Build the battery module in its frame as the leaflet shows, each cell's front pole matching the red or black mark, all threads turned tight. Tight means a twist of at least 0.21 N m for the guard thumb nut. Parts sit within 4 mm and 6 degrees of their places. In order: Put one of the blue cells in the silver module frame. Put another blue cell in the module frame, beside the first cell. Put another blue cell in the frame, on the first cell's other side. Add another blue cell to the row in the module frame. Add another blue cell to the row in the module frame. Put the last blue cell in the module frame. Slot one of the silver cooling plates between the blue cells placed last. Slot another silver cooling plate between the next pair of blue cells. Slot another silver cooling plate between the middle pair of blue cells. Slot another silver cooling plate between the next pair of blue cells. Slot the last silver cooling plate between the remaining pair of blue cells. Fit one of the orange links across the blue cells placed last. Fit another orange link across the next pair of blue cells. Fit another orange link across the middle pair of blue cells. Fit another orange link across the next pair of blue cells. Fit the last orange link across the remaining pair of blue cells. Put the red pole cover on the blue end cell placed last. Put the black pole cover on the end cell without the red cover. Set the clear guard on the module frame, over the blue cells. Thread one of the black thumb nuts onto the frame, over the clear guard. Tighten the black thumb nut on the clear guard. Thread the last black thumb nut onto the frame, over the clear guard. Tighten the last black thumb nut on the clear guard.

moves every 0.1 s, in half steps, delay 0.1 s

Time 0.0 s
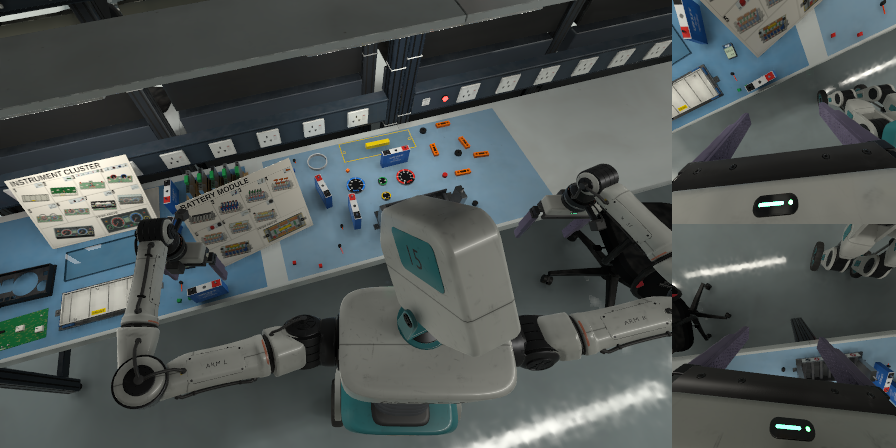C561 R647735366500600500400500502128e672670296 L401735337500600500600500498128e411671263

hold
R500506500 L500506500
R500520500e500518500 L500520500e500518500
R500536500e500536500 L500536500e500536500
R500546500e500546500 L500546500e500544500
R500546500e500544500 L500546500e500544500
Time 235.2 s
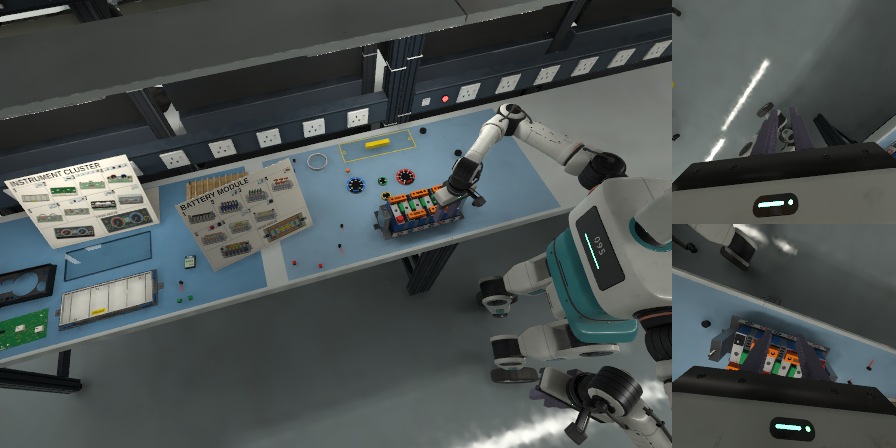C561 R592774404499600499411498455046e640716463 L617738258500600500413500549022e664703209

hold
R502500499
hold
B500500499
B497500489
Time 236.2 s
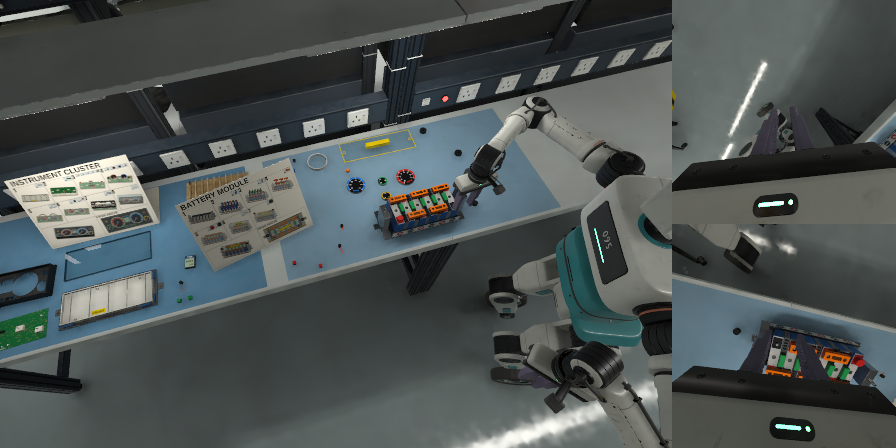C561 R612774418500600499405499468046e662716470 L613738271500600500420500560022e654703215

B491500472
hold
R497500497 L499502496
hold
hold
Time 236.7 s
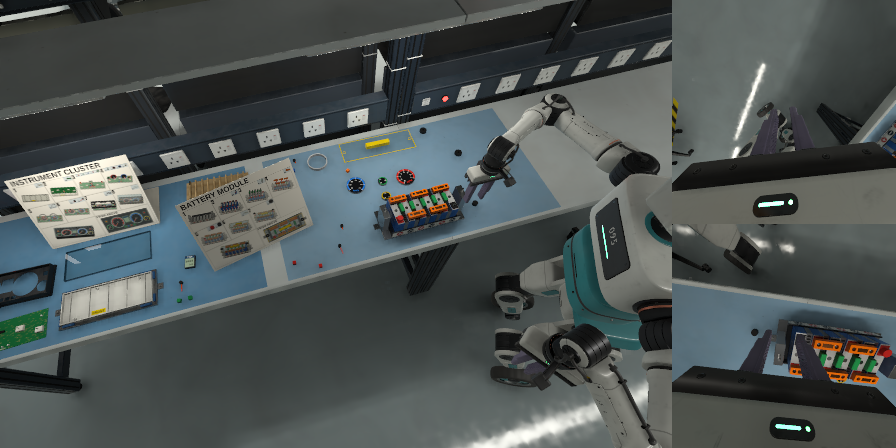C561 R621774423500600499403500474046e678716472 L611738277500600500425500566022e647703219

hold
R510508511
R526518525
R543530544
R554540558
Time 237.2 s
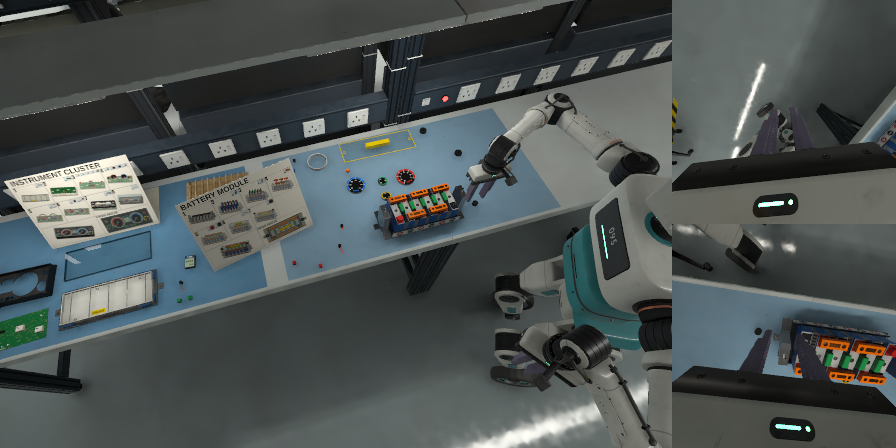C561 R624777427500600500403500474046e681717474 L611738277500600500425500566022e647703219

R560550562
R556556559
R540570543501500502500
R526582525
R512570511
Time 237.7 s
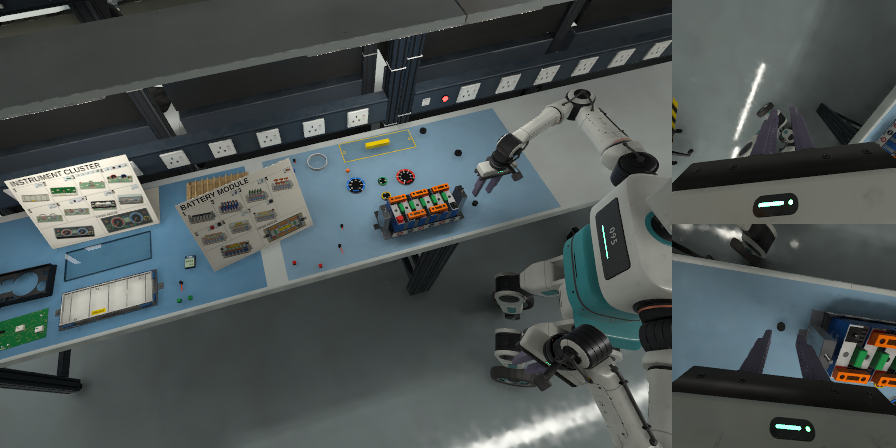C561 R638793441499600499403499474046e702718480 L612738277500600500425500566022e647703219

R503548503
R497524499
R500508500
hold
R500500500
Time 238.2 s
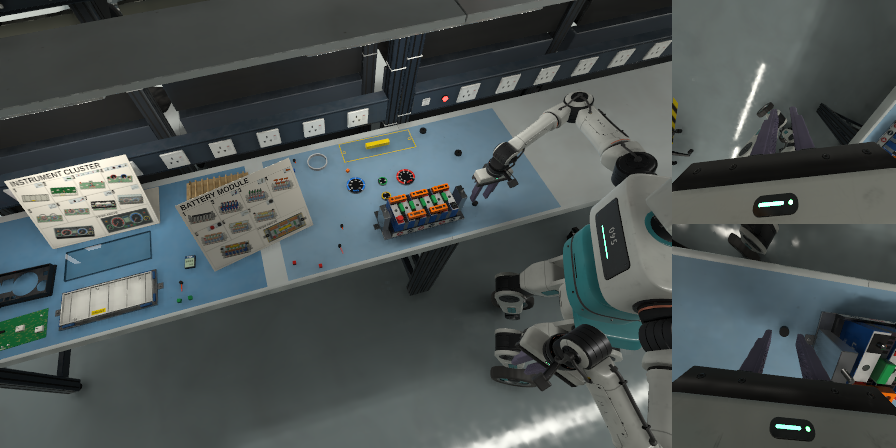C561 R639802442499600500403499474046e703721480 L612738277500600500425500566022e647703219

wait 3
R499512498
R499524498
R499534498
R499536498
R498534501
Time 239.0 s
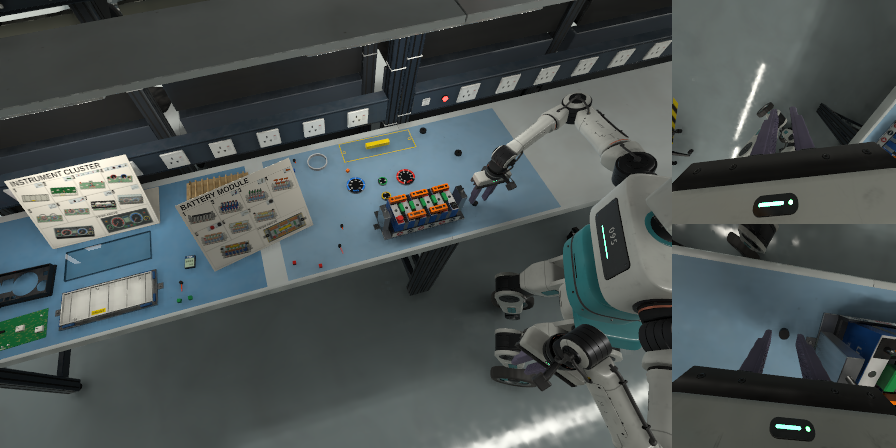C561 R638807442499600500403499474046e702723479 L612738277500600500425500566022e647703219

R500528500
R500516500
hold
hold
R500500500500500500464
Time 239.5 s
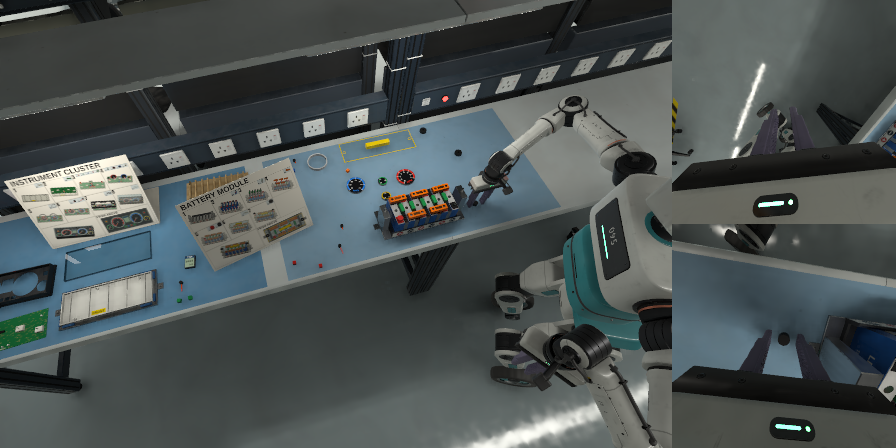C561 R638813442499600500403499474046e701725479 L612738277500600500425500566022e647703219

hold
hold
hold
hold
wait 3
R500482500
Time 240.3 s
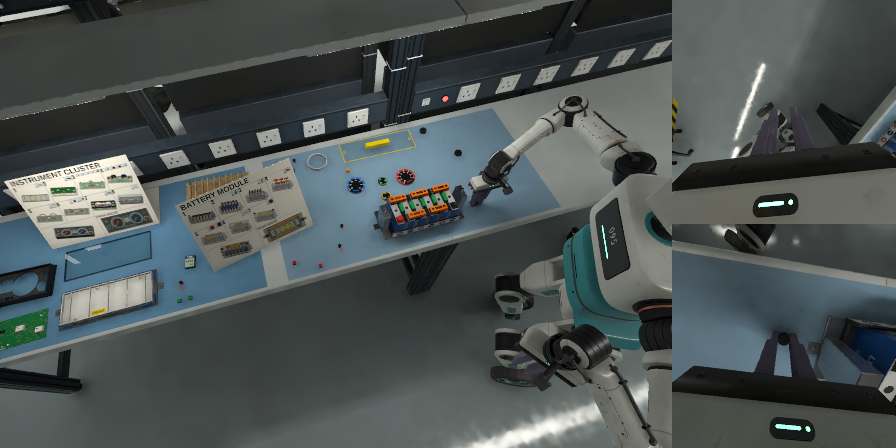C561 R638813442499600500403499474020e701725479 L612738277500600500425500566022e647703219

R500460500
R500436500
R495416498
R485408493e488472502
R474408486
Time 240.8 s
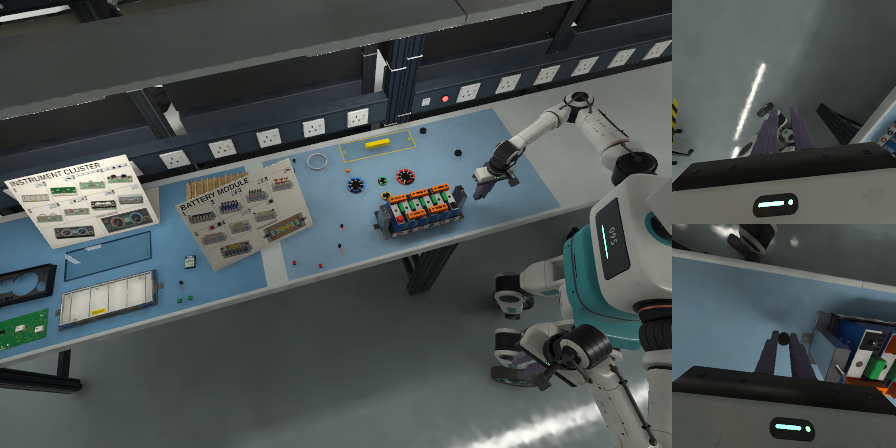C561 R637797441498600500403498474020e703721480 L612738277500600500425500566022e647703219

R461412480
R449422475
R436440467
R425462460
R420498460
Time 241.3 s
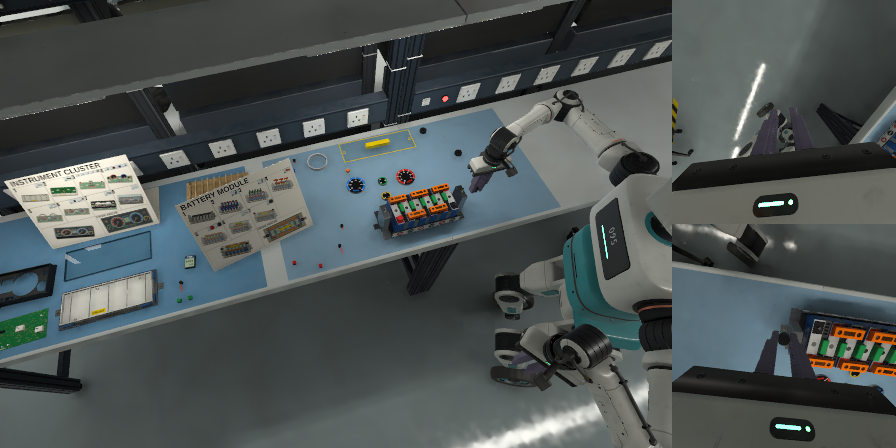C561 R624776434499600499403499474020e689717477 L612738277500600500425500566022e647703219

R426526464
R444534473
R464528481
R482516491
hold
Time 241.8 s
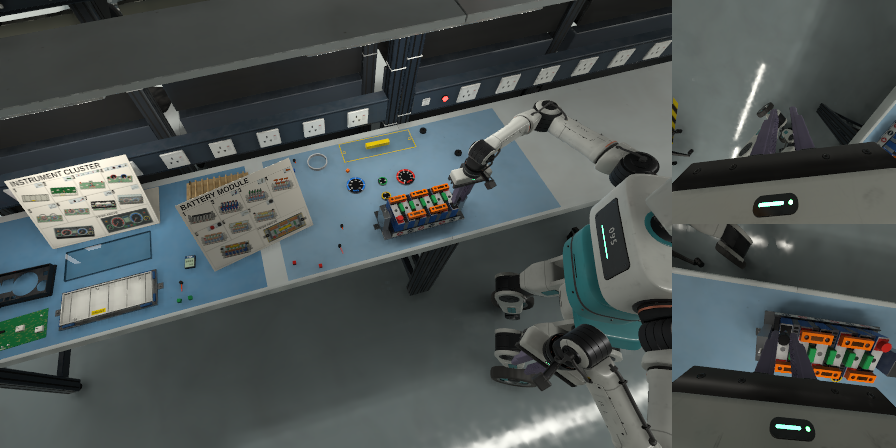C561 R609782426499600500403499474020e672719469 L612738277500600500425500566022e647703219

hold
hold
hold
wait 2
R500512500
R500522500
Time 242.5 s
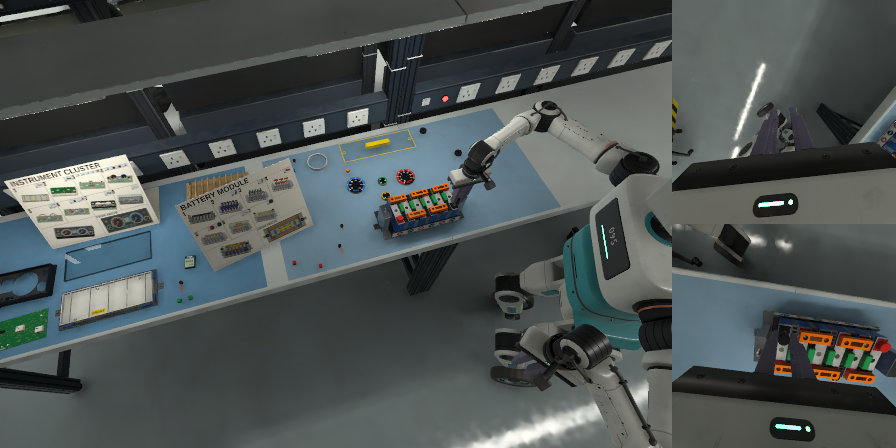C561 R609782426499600500403499474020e672720469 L612738277500600500425500566022e647703219

R500524500
R500522500
R500520500
R500520500
R500512500
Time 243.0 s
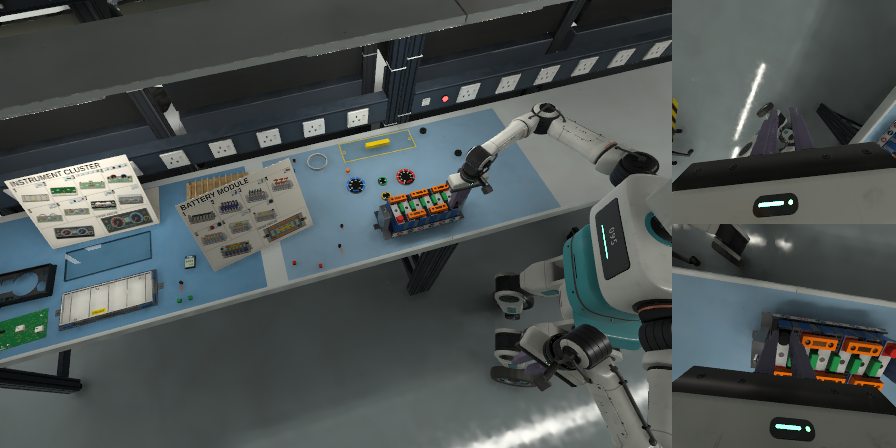C561 R609788426499600500403499474020e672722468 L612738277500600500425500566022e647703219

hold
R500502500
hold
R500502500500500500510
hold
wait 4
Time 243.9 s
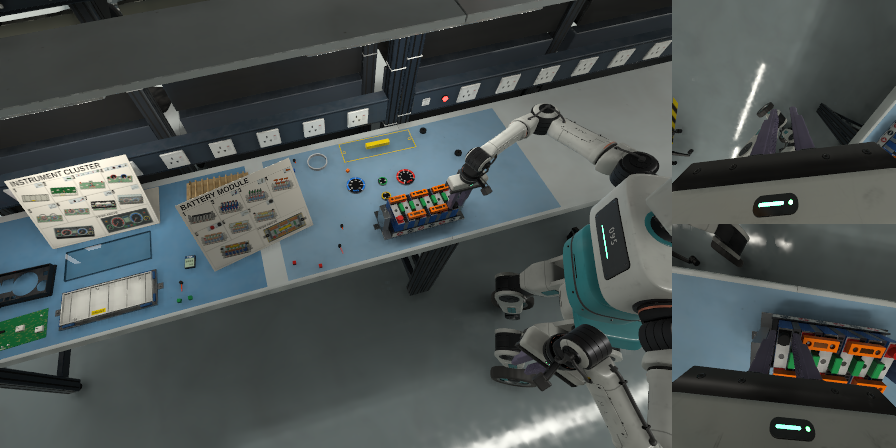C561 R609789426499600500403499474030e672723468 L612738277500600500425500566022e647703219

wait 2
R500480500
R503456503
R514436516500506500500
R530428532500516500500
R549446555500524500500
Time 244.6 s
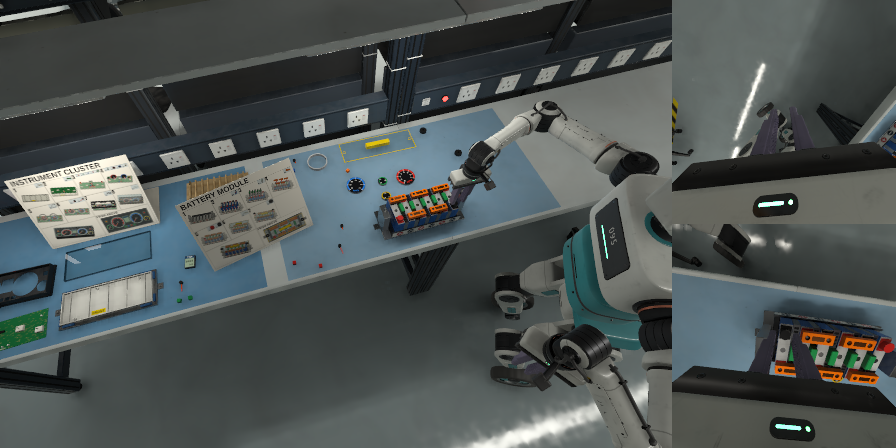C561 R610781428499600500403499476030e673720470 L611738277500600500425500566022e647703219

R565472573499532498503
R574490578499536498500
R574498580499536498505
R574500580499534498500
R574502580499534498506
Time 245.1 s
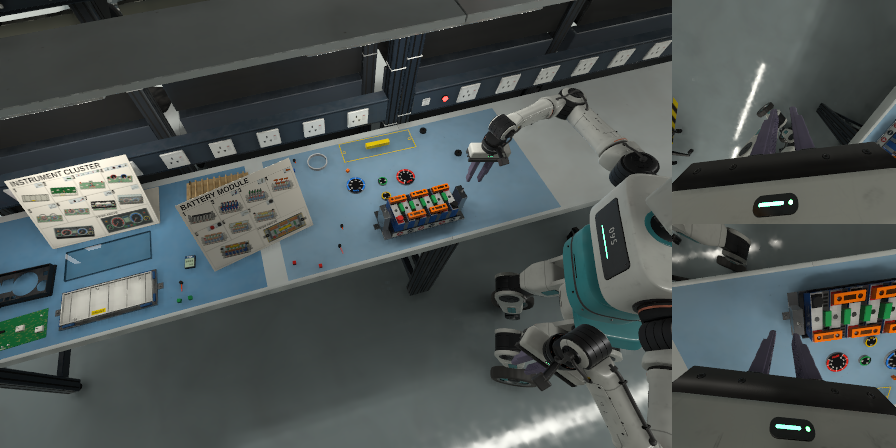C561 R627773446498600500400498505030e695715479 L612738277500600500425500566022e647703219

R572504579500536500500
R572504579500536500500
R574506578501534497500
R574510580501534497503
R572512581500536500500
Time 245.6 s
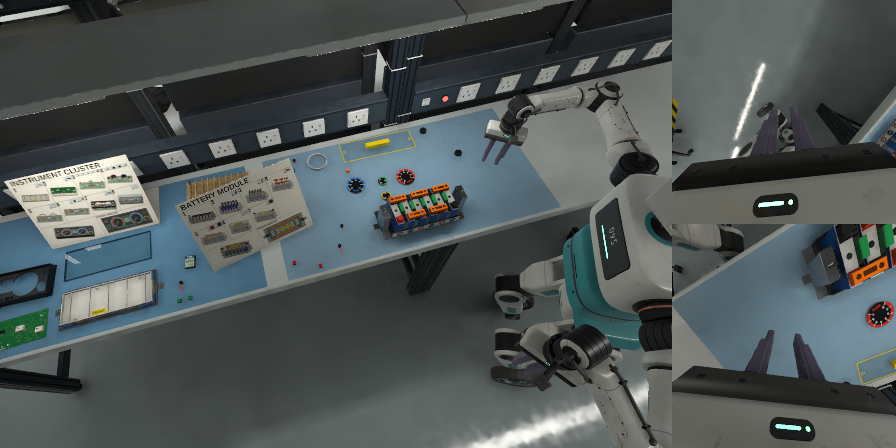C561 R647774468498600500407499537036e722711480 L612738277500600500425500566022e647703219

R572512579500536500500
R572514579502534499500e566490482
R572518579502534499503
R572518579500534500500
R574520578499534498500
